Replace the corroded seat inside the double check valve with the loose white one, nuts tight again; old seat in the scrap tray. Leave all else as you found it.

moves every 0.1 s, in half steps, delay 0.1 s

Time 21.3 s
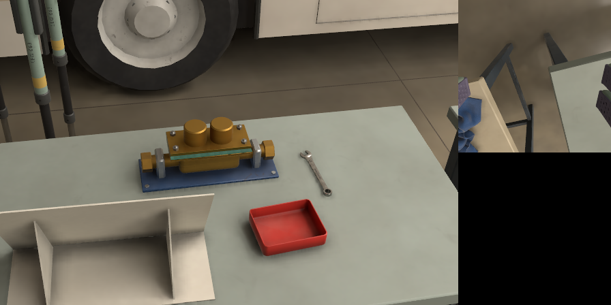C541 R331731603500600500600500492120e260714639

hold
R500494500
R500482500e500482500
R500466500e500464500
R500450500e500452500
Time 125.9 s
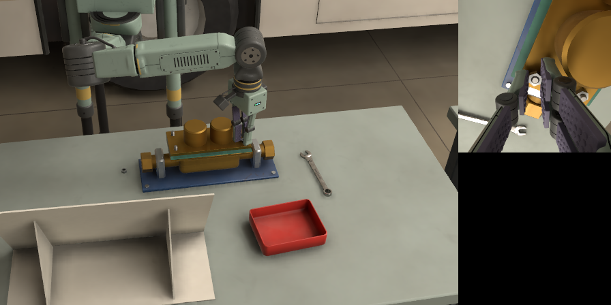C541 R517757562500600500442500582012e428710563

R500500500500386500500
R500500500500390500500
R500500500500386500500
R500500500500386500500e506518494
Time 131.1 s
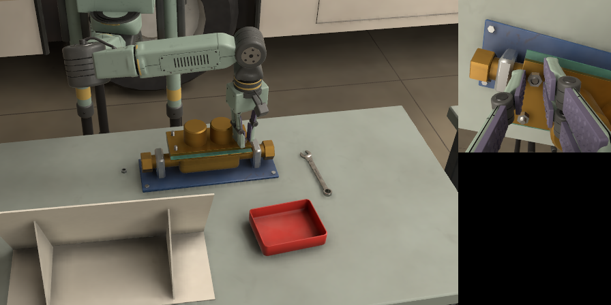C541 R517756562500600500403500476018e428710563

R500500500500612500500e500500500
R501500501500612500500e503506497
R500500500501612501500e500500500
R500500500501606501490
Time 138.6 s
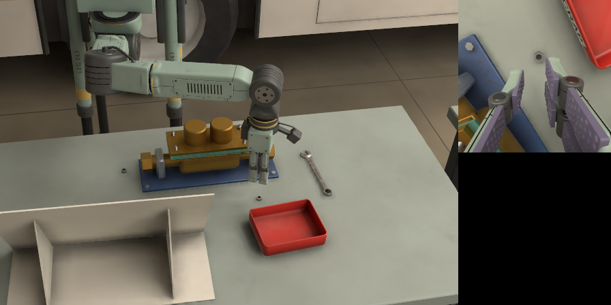C541 R526762542500600500461500408022e438711562

R488418533501590501500e496468516
R488422541501588501500e492466517
R484424546500588500500e490468516
R482430553500588500500e492482509
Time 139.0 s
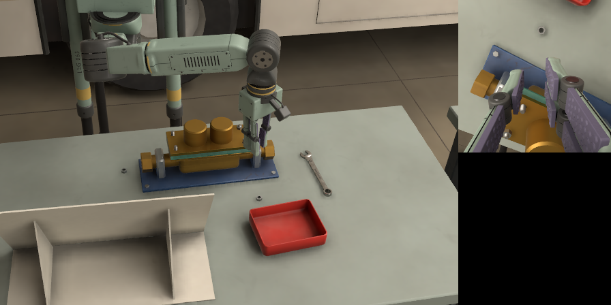C541 R523745549500600500414501449022e436704566

R481440557501588501500e489478511
R478452565501588501500e485480510
R476464571501586501500e480482509
R477492567501578501500e480504497
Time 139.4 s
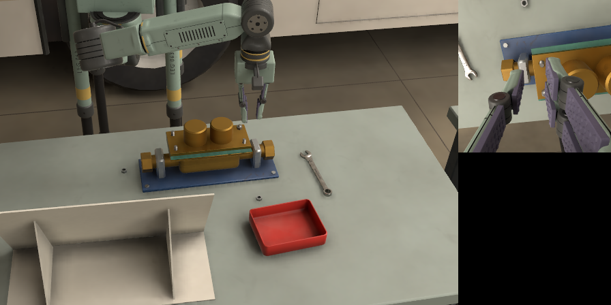C541 R519733562500600500400500509022e432700568

R480518558501574501500e477504498
R485552547501574501500e479522488
R488572536500574500500e479528485
R493578521503556500500
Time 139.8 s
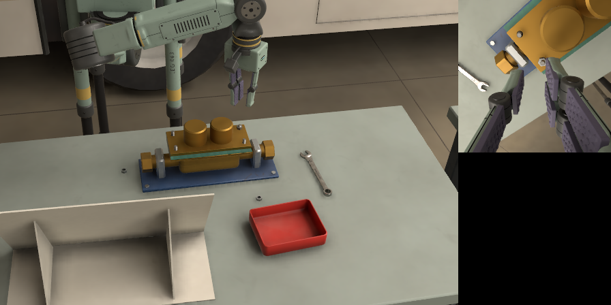C541 R515739574500600499420500559022e428704566

R497564509503532500500
R499542504500516500500
R499520501500506500500
R500504500
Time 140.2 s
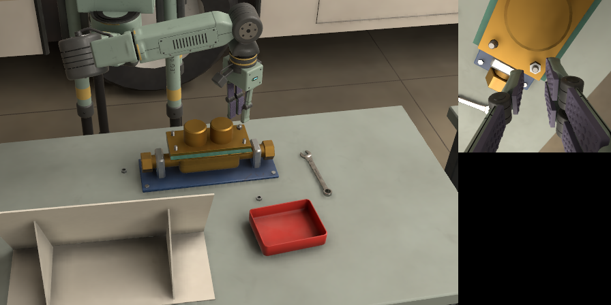C541 R514750576500600500434500576022e426706565

hold
hold
R500500500
R500502500
R500516500
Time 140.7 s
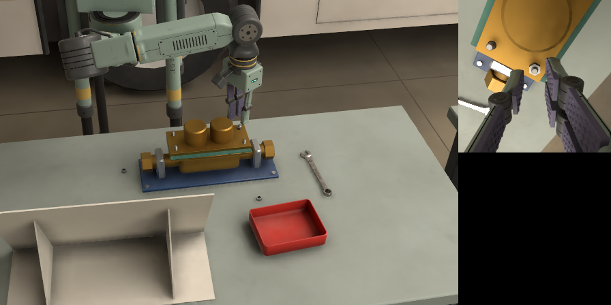C541 R514751576500600500434500576022e426706565

R501528501
R501532501
R500528500
R500516500
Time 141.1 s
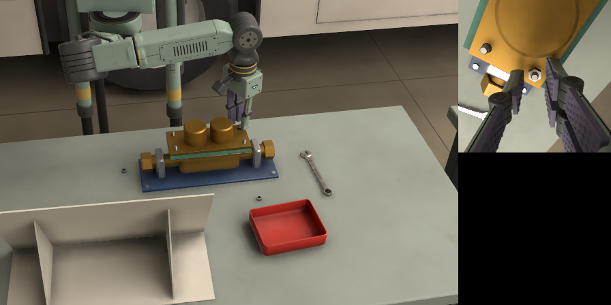C541 R515757576500600500434500576022e426708564

R500506500
hold
R500500500500500500486
hold
hold
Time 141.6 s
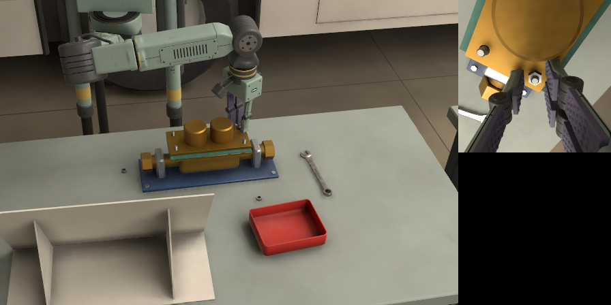C541 R515757576500600500434500576017e426708564

hold
hold
hold
R500500500500492500500
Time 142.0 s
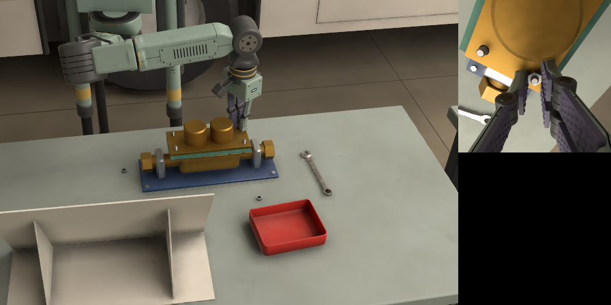C541 R515757576500600500435500576012e426708564

R500500500500454500500e504524490
R500500500500412500500
R500500500500392500500
R501500499500388500500
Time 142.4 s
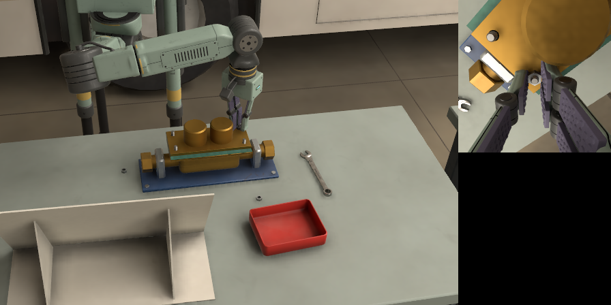C541 R514757576500600500406500534012e427714561

R501500499500386500500
R501500499501386499500e504518493
R501500499500386497500e500506497
R501500499500386497500e496496501
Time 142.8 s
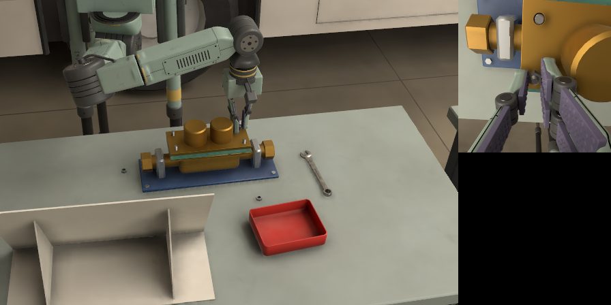C541 R514757576500600501410500456012e429719559

R501500499499384499500e500500500
R501500499500386500500e499496501
R501500499500386500500e500500500
R501500499500384500500e497494503
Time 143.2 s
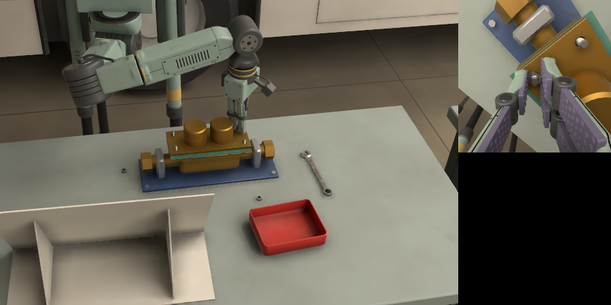C541 R514757576500600500471500404012e429719559

R503500500499386499500
R503500500500386497500e499496501
R503500500501386499500
R503500500500388500500e499494501
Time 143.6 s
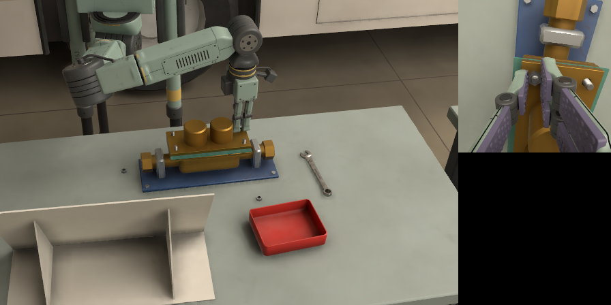C541 R514757576500600500549500413012e428719559

R503500500500386500500e500500500
R501500501501386499500e496488504
R501500501501388499500
R501500501500386500500e500500500
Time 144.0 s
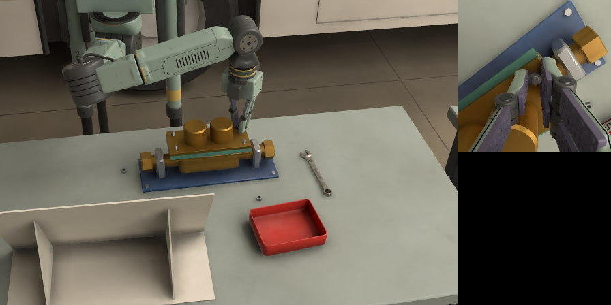C541 R514757575500600500597500475012e428719559

R501500501500384500500e501502499
R501500501500386500500e499494501
R501500501500386500500e500500500
R501500501500388500500e499496501
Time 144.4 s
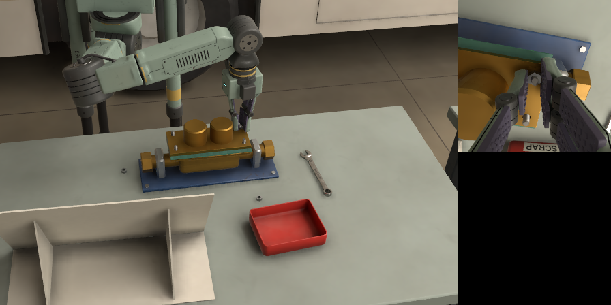C541 R514757575500600500585500553012e429718559

R501500501500388500500e499496501
R500500500500398500500
R500500500500434500500
R500500500500468500510
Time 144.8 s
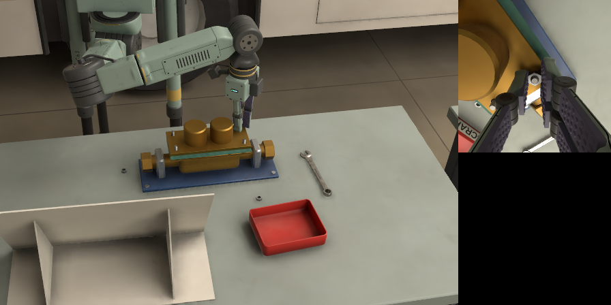C541 R515757576500600500533500594012e429720559

R500500500500490500506
hold
R500500500
R500500500500508500500
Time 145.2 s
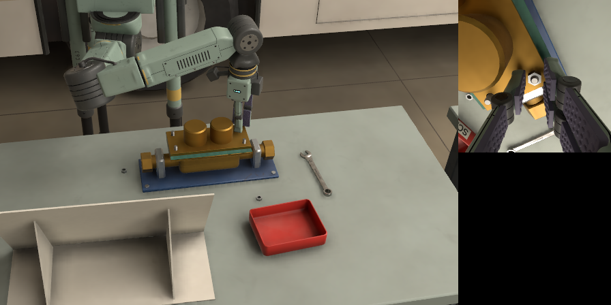C541 R515757576500600500529500596018e429720559

R500500500500544500500
R500500500500586500500
R500500500501608499500
R500500500500612500500
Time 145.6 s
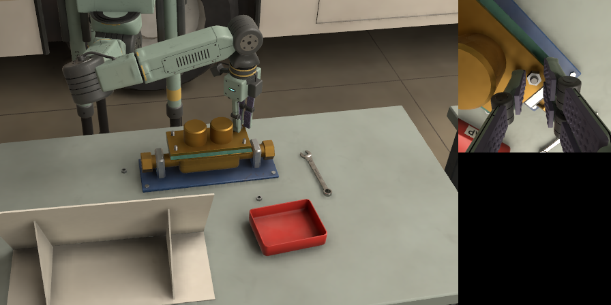C541 R515757576500600500571500570018e428716560

R500500500500614500500
R500500500500612500500e493476510
R500500500501612499500e496492504
R500500500501612499500e499504499
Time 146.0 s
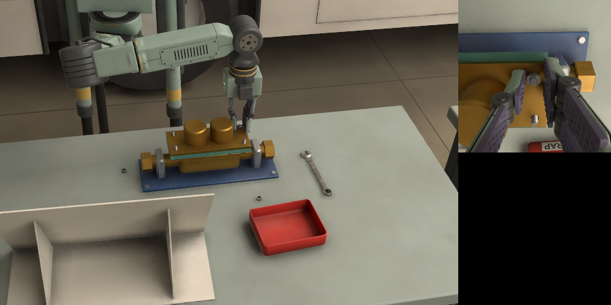C541 R515757576500600500600500498018e426710563

R500500500500614500500e499498501
R500500500500612500500e501502499
R500500500500612500500e499496501
R500500500500612500500e500500500
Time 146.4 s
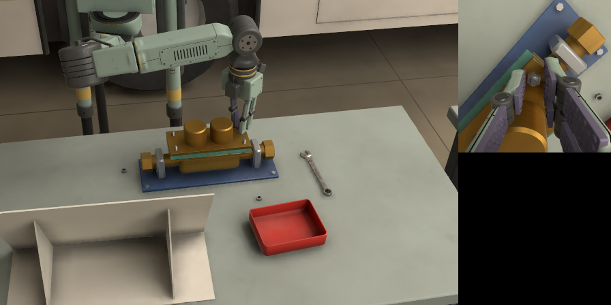C541 R515757576500600500568500426018e426710563

R500500500500614500500e501504499
R500500500500612500500e501504499
R500500500500612500500e501502499
R500500500500610500500e499496501
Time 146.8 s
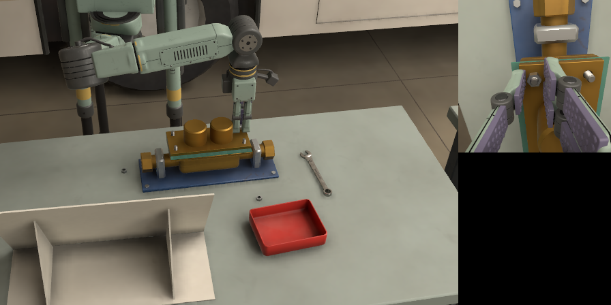C541 R515757576500600500494500400018e426710563

R500500500500614500500e500498500
R500500500500614500500e499496501
R500500500500612500500e503508497
R500500500500612500500e499498501
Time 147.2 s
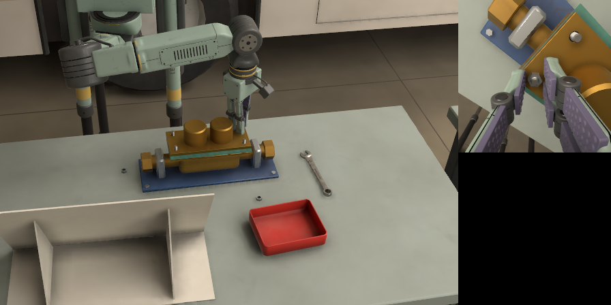C541 R515757576500600500424500435018e426710563

R500500500500614500500e501504499
R500498500500612500500e497492503
R500500500500612500500e500502500
R500500500500612500500e500500500
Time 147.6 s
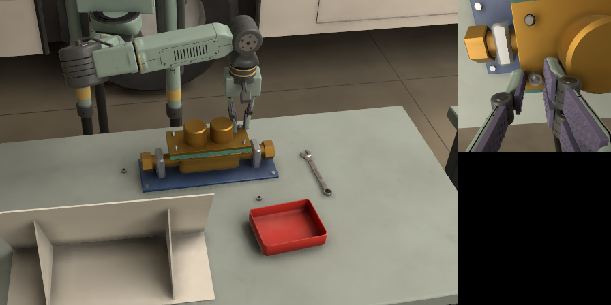C541 R515757575500600500401500510018e426710563

R499502501500612500500e500508497
R500500500500606500489
R500500500500570500500
hold
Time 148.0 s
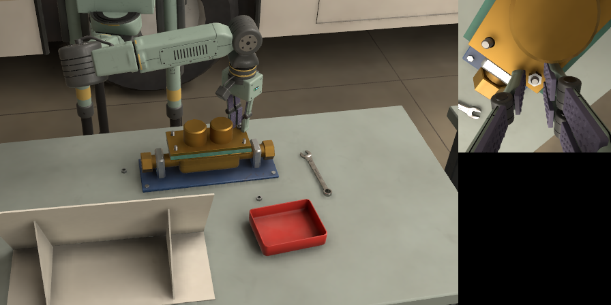C541 R515757576500600500430500571015e426708564

R500500500500506500500
hold
hold
hold
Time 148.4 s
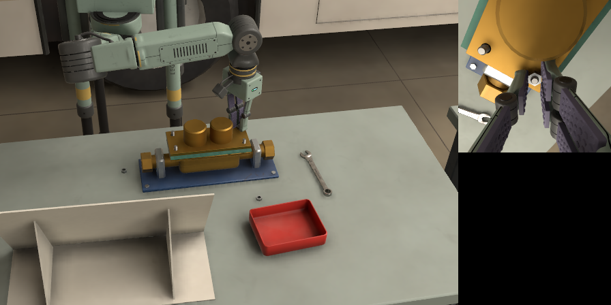C541 R515757576500600500432500573012e426708564

hold
R500500500500454500500e504526487
R500500500500410500500
R500500500501388499500
R500500500501388499500
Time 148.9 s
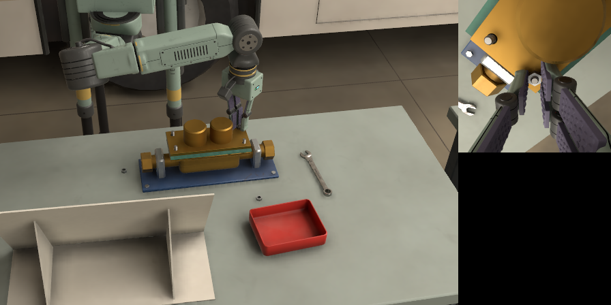C541 R514757576500600500408500540012e427714561

R501500499500388500500
R501500499500386500500e506514494
R501500499500386500500e501504499
R501500499499388499500e497492503
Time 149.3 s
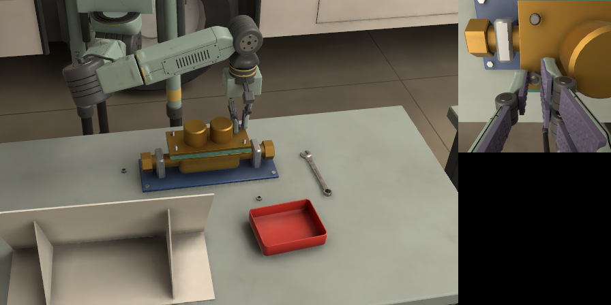C541 R514757576500600501408500461012e428718559

R501500499499390499500
R501500499499386499500e500498500
R501500499500386500500
R501500499500386500500e497492503
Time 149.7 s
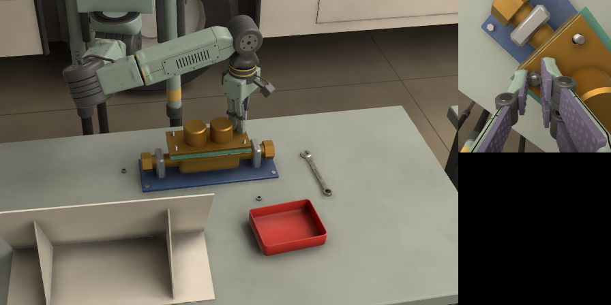C541 R514757576500600500464500407012e429719559

R501500499500390500500e499498501
R503500500501388499500e496490504
R503500500501388499500
R503500500499388499500e500500500
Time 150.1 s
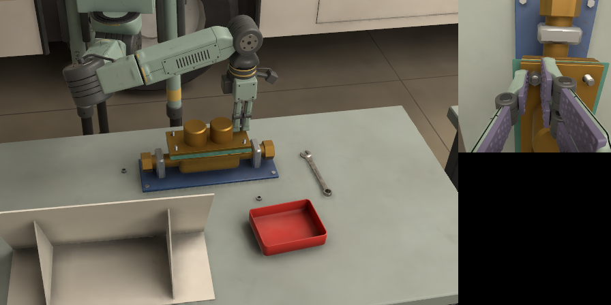C541 R514757576500600500542501409012e429719559

R503500500499388499500e500498500
R501500501500388500500e497490503
R501500501501388499500e500500500
R501500501501386499500e499496501
